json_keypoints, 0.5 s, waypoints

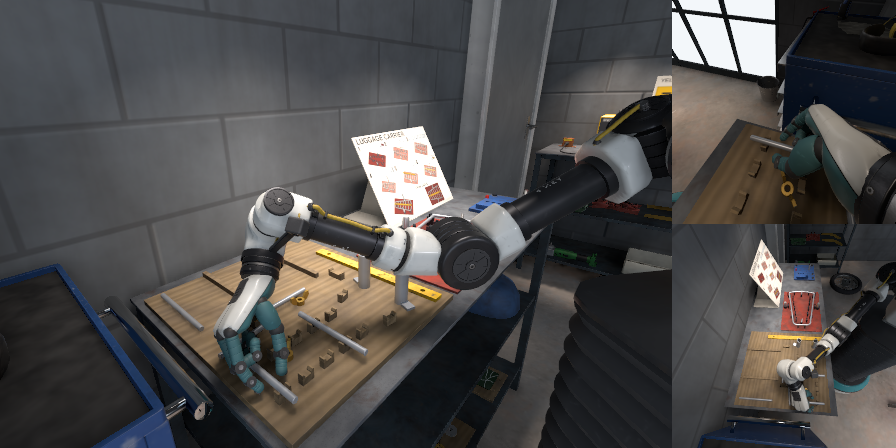R 631 -93 33, -35 42 -84, 77 63 0, 13, tips 15 27 124, 15 66 126, 6 44 73, -9 40 65, -21 39 59. Base. Camera 575 286 393, -10 -93 -36, -99 12 -2
{"arm": {"points": [672.6, -143.3, 133.6, 618.5, -103.0, 33.0, 643.7, -82.4, 33.0], "thumb": [14.6, 27.4, 123.8], "index": [15.4, 66.2, 125.7], "middle": [6.3, 43.6, 72.9], "ring": [-9.5, 39.5, 65.3], "little": [-21.4, 39.1, 59.0]}, "base": [0.0, 0.0, 0.000]}

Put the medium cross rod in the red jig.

{"arm": {"points": [678.1, -144.2, 133.6, 623.1, -105.3, 33.0, 647.5, -84.4, 32.9], "thumb": [14.4, 27.6, 123.8], "index": [15.0, 65.9, 125.3], "middle": [6.3, 43.7, 73.7], "ring": [-10.4, 40.5, 66.0], "little": [-21.2, 39.1, 59.1]}, "base": [-0.1, -0.1, 0.000]}
